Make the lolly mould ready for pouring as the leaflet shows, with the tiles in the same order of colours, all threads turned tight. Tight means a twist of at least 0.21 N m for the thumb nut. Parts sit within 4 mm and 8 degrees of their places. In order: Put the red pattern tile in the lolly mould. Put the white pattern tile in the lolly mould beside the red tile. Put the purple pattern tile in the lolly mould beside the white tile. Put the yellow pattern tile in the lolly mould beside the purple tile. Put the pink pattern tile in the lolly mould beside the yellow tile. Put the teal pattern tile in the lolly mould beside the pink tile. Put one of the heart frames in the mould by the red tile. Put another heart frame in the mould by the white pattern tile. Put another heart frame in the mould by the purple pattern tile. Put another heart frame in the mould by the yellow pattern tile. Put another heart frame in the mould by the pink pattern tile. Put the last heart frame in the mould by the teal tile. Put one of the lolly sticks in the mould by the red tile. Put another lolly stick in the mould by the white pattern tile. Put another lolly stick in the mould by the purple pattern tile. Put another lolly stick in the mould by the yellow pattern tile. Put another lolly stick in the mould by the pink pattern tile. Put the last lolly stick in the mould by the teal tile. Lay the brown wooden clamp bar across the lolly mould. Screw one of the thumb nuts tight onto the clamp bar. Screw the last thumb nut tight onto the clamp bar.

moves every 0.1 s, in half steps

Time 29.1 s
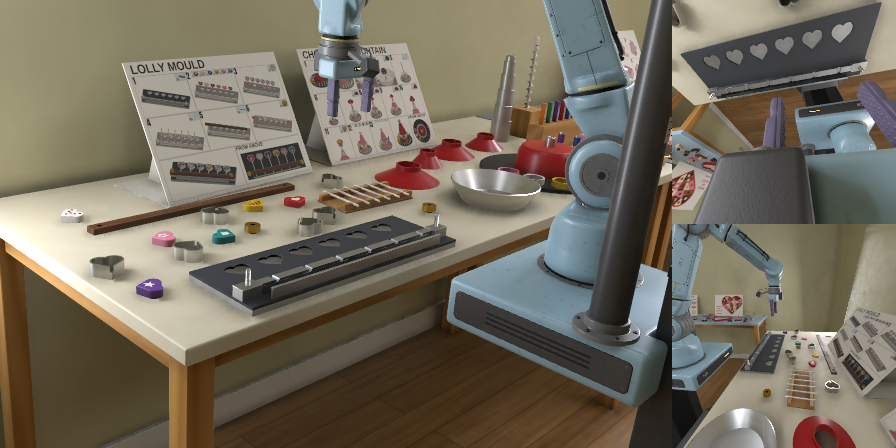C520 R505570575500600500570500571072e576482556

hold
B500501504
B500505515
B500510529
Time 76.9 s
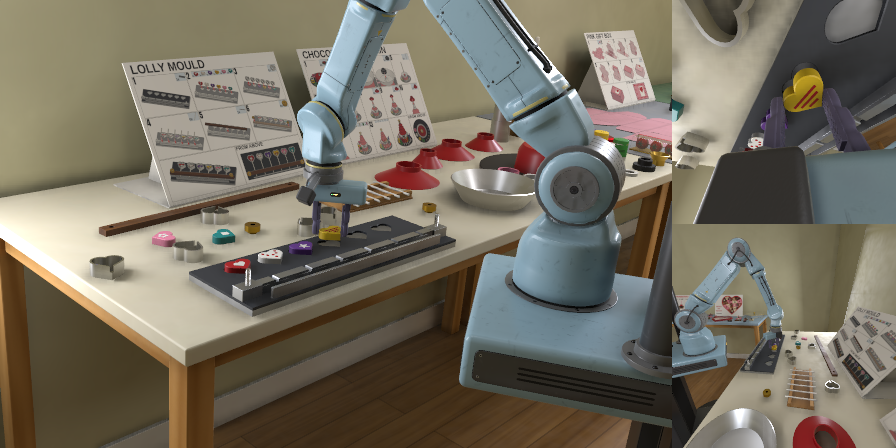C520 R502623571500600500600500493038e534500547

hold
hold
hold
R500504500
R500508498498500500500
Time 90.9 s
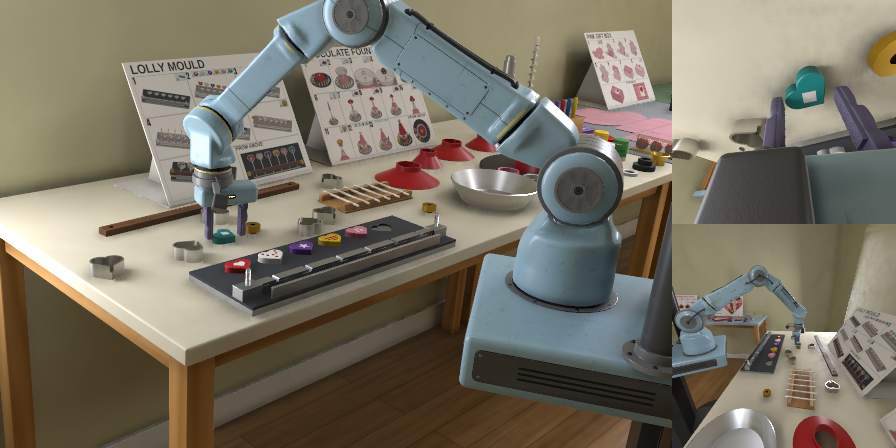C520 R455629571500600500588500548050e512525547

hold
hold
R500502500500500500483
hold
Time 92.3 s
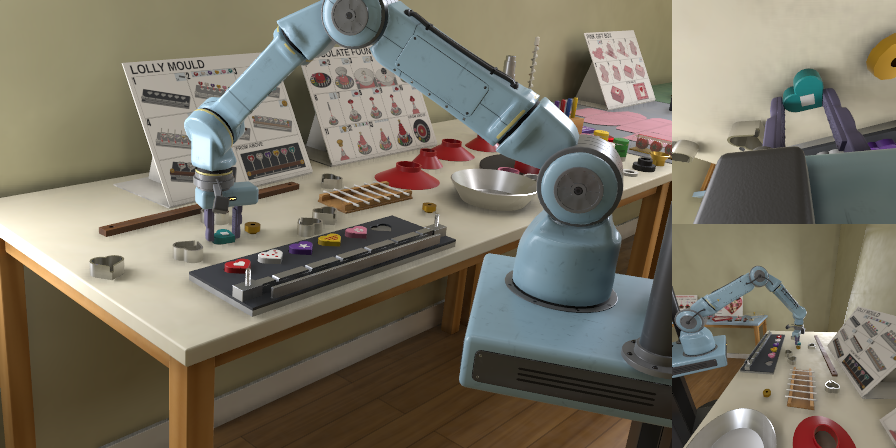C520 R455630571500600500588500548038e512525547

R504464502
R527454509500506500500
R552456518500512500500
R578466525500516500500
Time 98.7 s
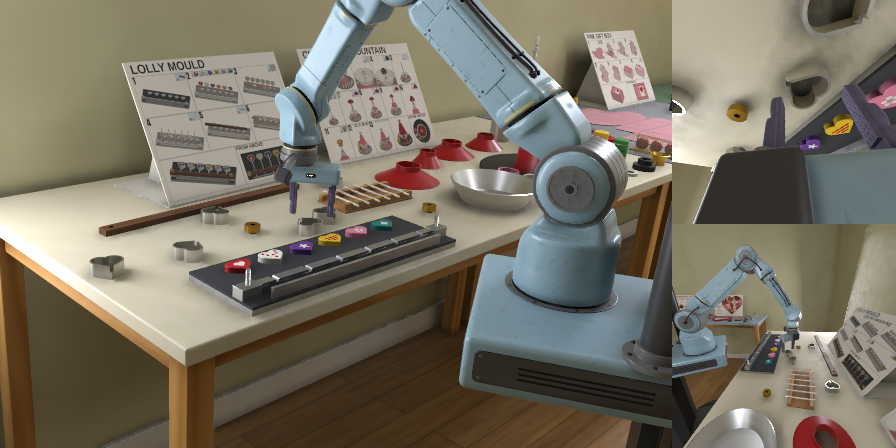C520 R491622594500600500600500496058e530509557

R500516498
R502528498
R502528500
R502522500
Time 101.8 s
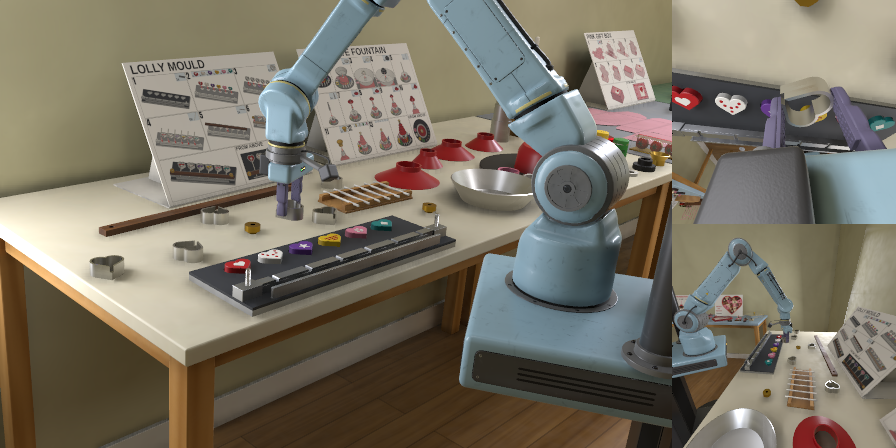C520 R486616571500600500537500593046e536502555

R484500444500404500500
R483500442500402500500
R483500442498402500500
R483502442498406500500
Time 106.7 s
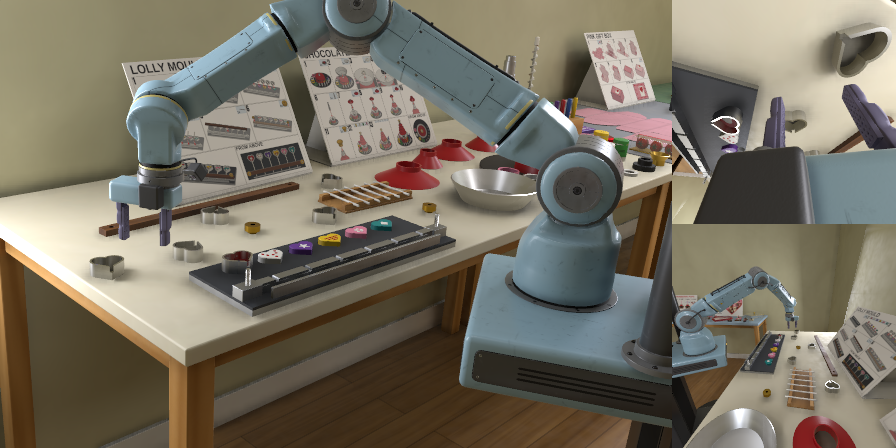C520 R438617530501600499403501526058e511526544

R411518490500514502500
R430524492502510502500
R458524497
R480520498
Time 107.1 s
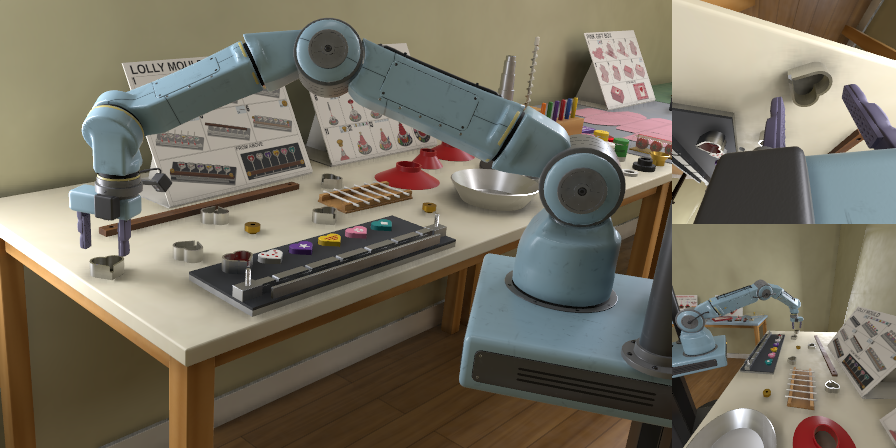C520 R425622528500600500405500531058e502541537

R494512501
hold
hold
hold
hold
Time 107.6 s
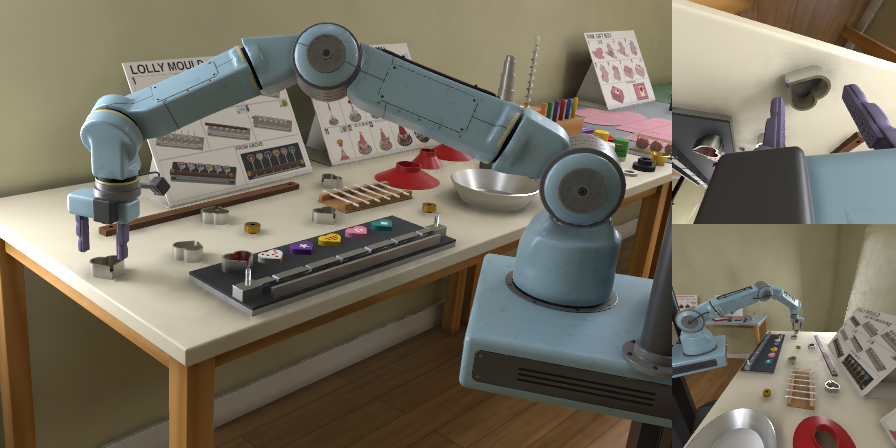C520 R425623528500600500405500531058e501543536

R500514502500502500500
R498526502
R498528502
R498522502
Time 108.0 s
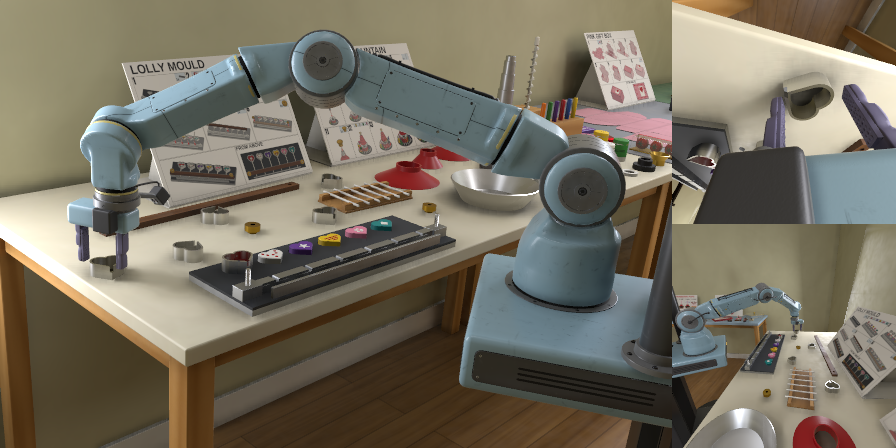C520 R425627528500600500405500532058e500546537

R498514502
R496508502
hold
R498502500
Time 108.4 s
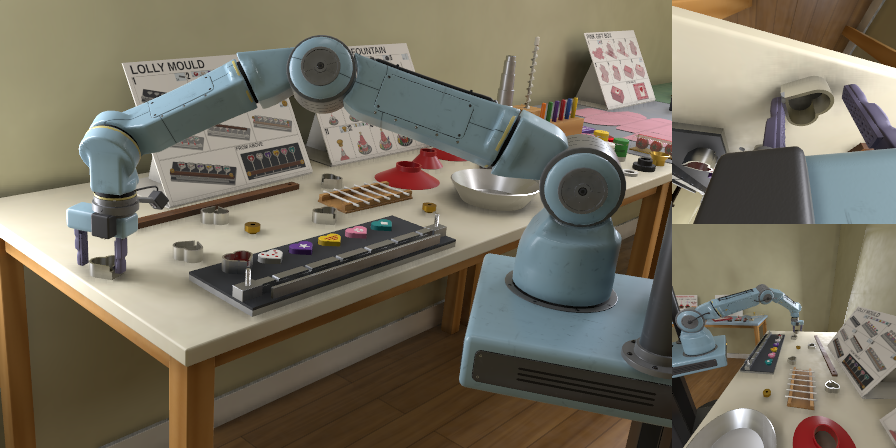C520 R424629529500600500405500532058e500548536

R500500500500500500483
hold
R500500500
hold
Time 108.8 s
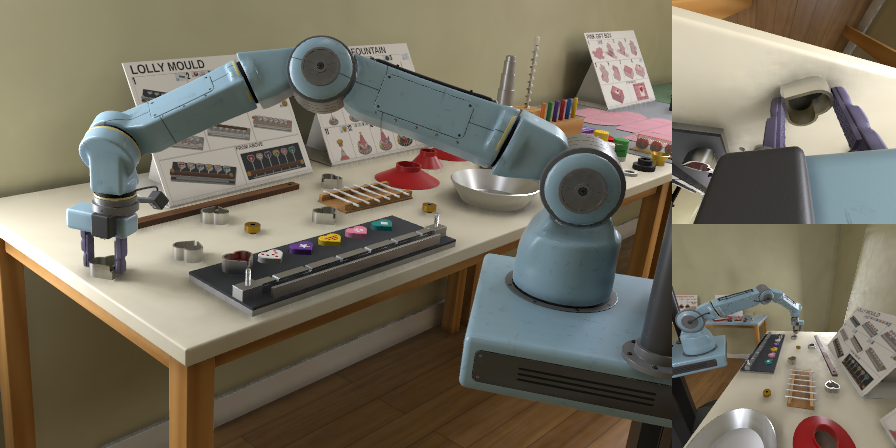C520 R424629529500600500405500532046e500548536

hold
R500500500500500500492
hold
hold
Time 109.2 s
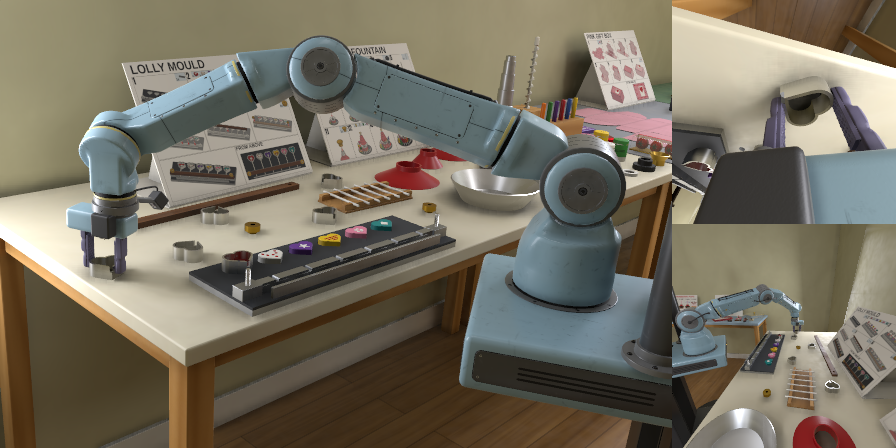C520 R424629529500600500405500532046e500548536

R500484500
R504464500
R520442504500496500500e522450519
R541432511500494500500e535426530
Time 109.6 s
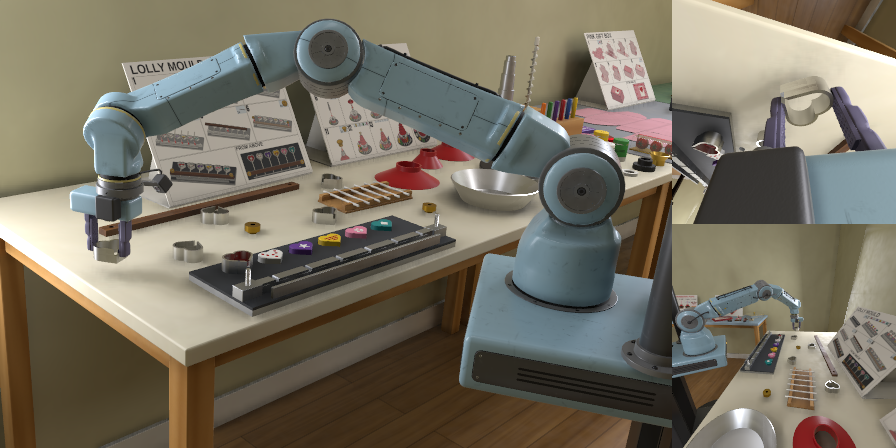C520 R427620529500600500405500530046e502542538

R566444520498492500500
R586464522498490500500
R599480528500488498500
R611488529500486498500
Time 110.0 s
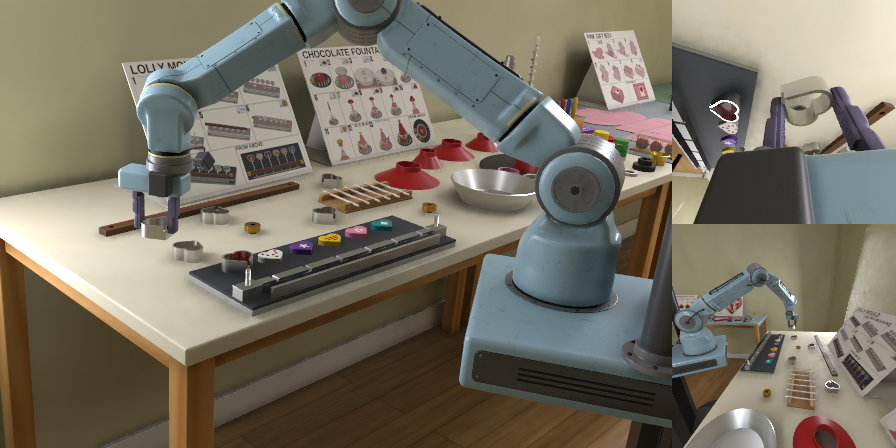C520 R443613534500600500403500524046e514522547

R615496530500486500500
R619500532500486500500
R617504532500486498500
R617510532500486498500
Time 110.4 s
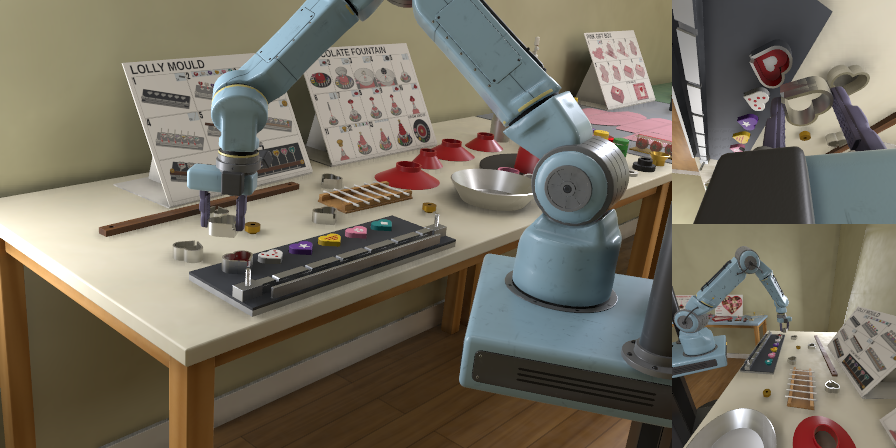C520 R472613542500600500401500512046e529508554

R601520528498488500500
R582530522498492500500
R555532514500496498500
R526528505
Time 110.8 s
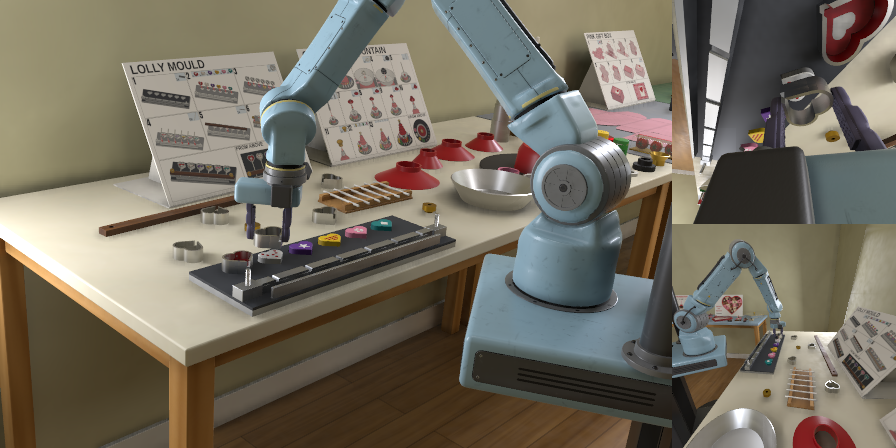C520 R488619547500600500400500506046e537503558

R508520503
hold
hold
hold
R500500500
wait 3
R500502500
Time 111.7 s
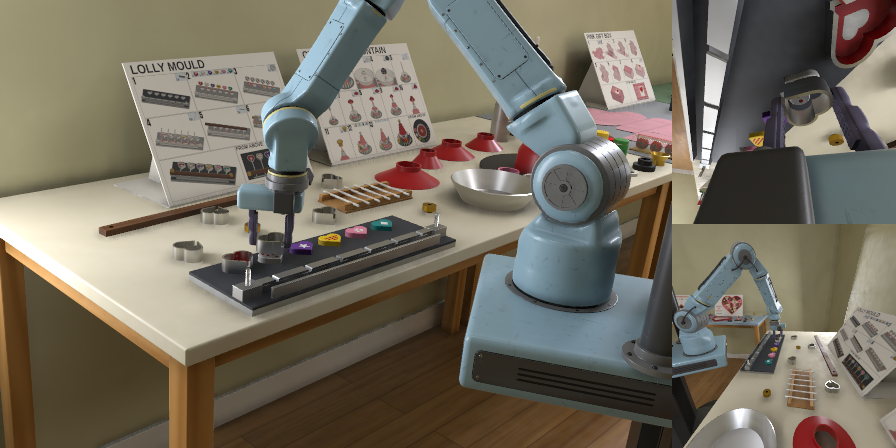C520 R488621547500600500400500506046e535504558

R500508498500498502500
R500510498
R500508500
R500506500
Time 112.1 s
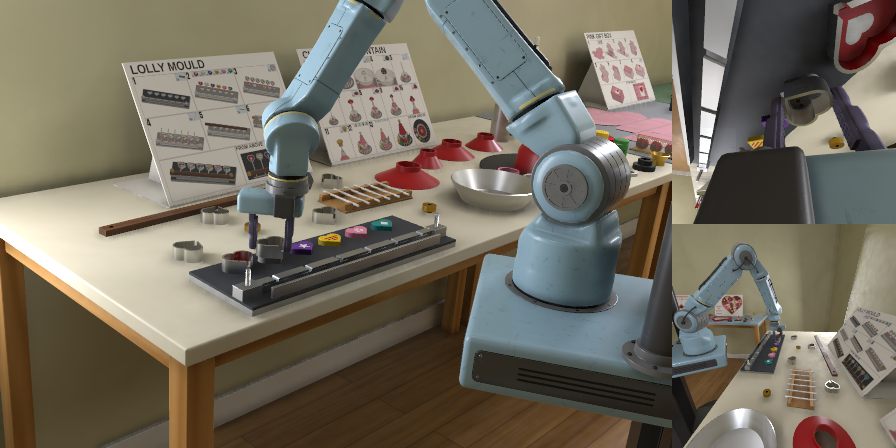C520 R488622546500600500400500505046e535505558

R500508500
R500508500
R500508500
R500508500
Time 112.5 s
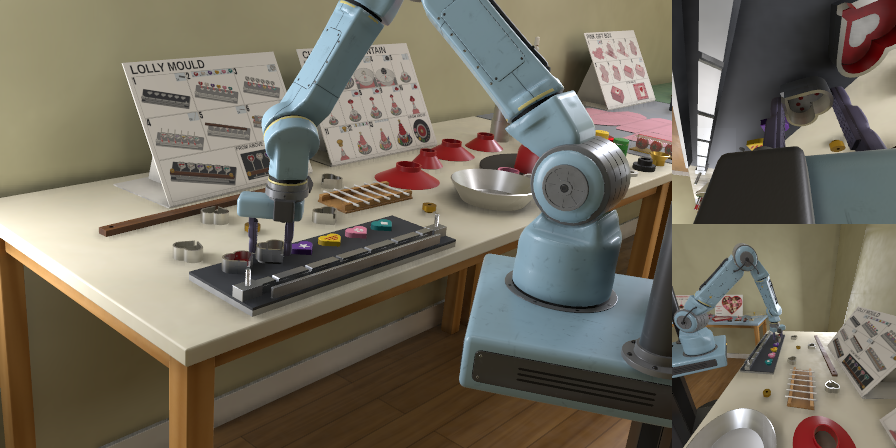C520 R488624547500600500400500505046e534506559

R500508500
R500506500
hold
hold
R500502500500502500510
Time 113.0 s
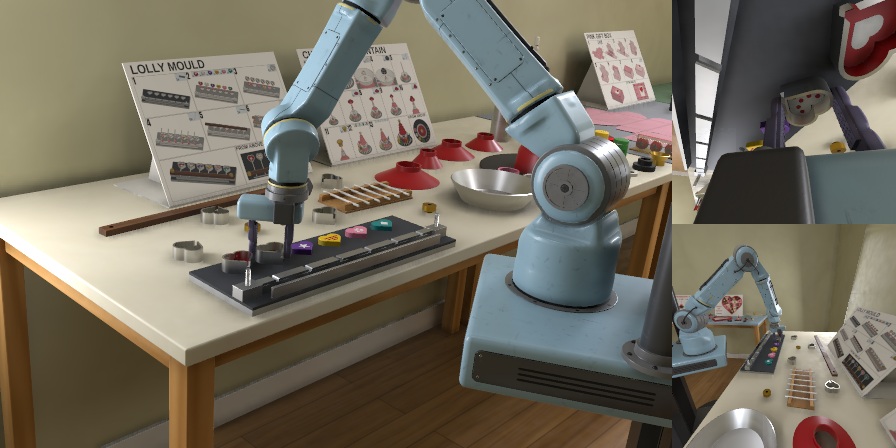C520 R488625547500600500400500505046e533507558

R500502500500502500508
R500502500500500500500
hold
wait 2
R502494500
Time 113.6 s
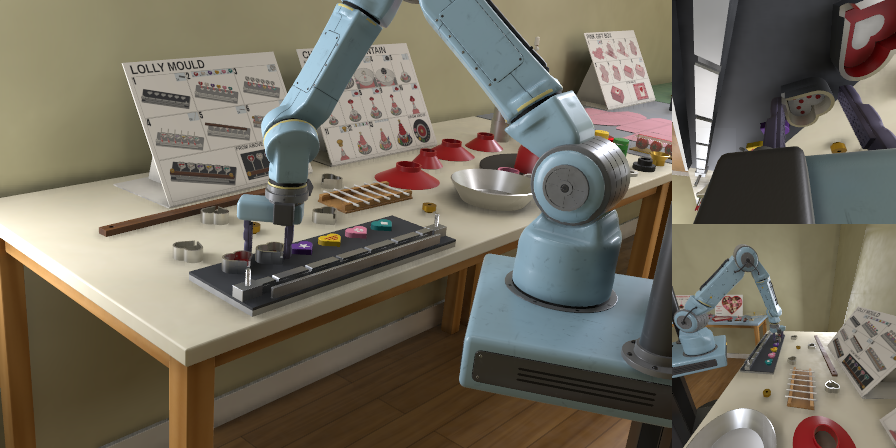C520 R488626547500600500400500506054e533507558

R504488498
R504474498
R496462500500504500500
R468462500500526500500
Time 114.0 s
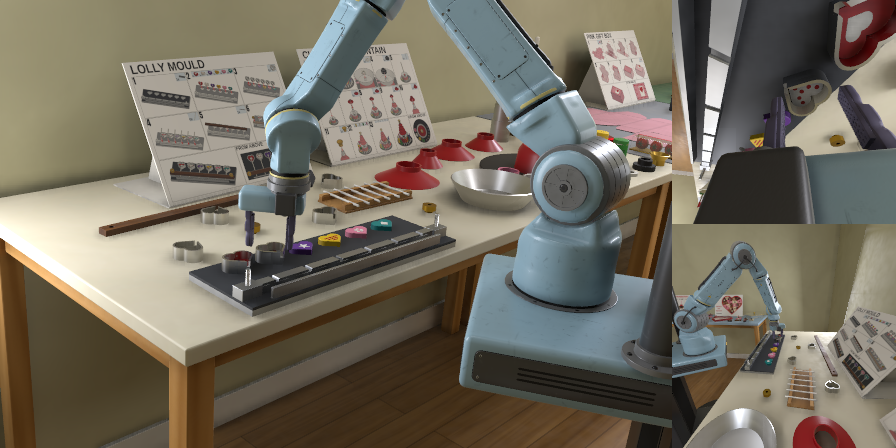C520 R488620546499600500400499507054e536503558

R436472500500550500504
R415486500500570500500
R411494502500582500500e452532480
R409500501500586500500
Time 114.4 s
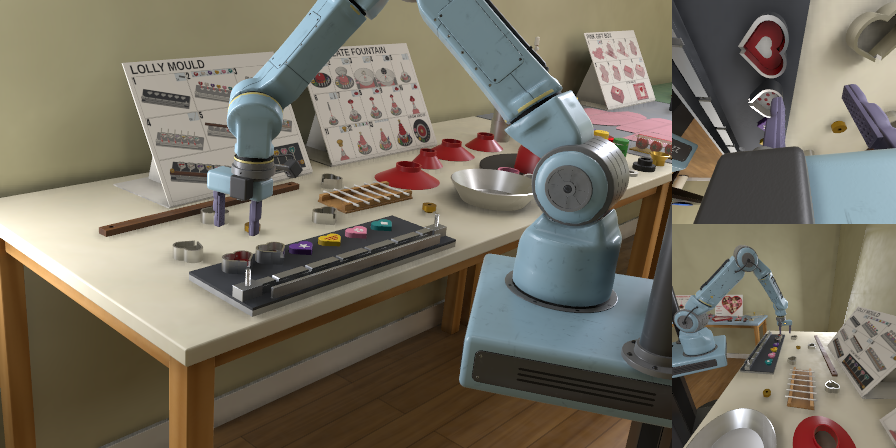C520 R474616546499600500412499547058e529507554

R411506502500584500500
R420516499500570500500
R434524500500556500500
R460528501500534500500
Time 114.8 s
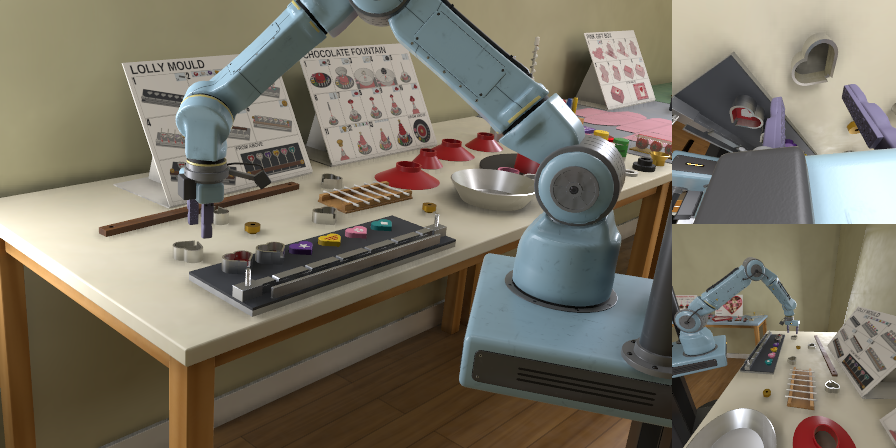C520 R454619546500600500457500590058e518517548

R482524500502516500500
R494514501
hold
hold
hold
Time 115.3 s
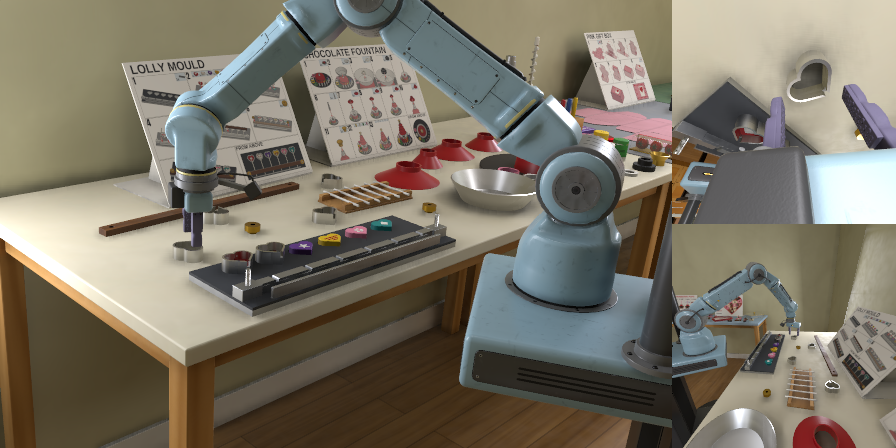C520 R452623546500600501463499593058e515520547

hold
R500514500498500500500
R500526502
R500528502
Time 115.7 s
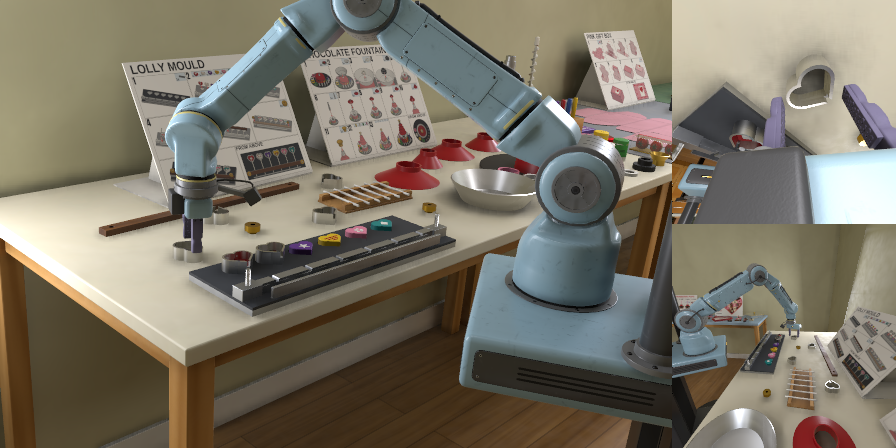C520 R452625547500600500463500593058e514522548

R500522502
R500514504
R499508506
hold
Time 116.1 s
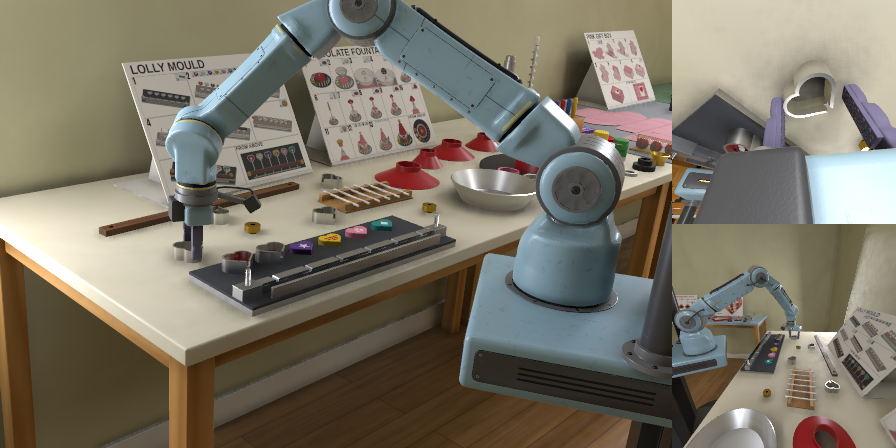C520 R452629547500600500463500593058e513524548

hold
R500500500500500502483
hold
R500500500500500500500
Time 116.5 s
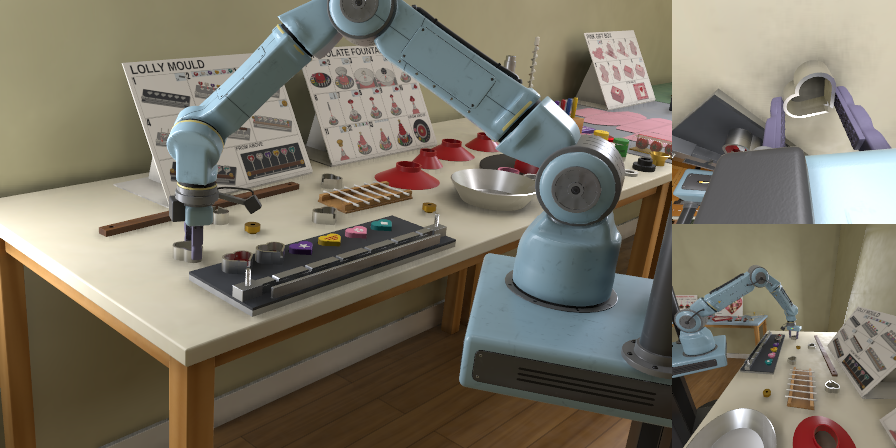C520 R452629547499600500463500593046e513524548

hold
hold
hold
R500500500500500500492
hold
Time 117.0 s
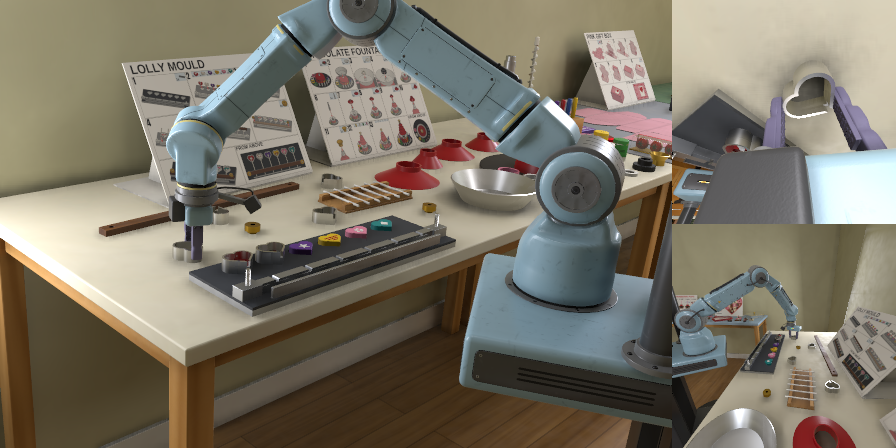C520 R452629547500600500463500593046e513524548

hold
hold
hold
R500484500
R502464500500504500500
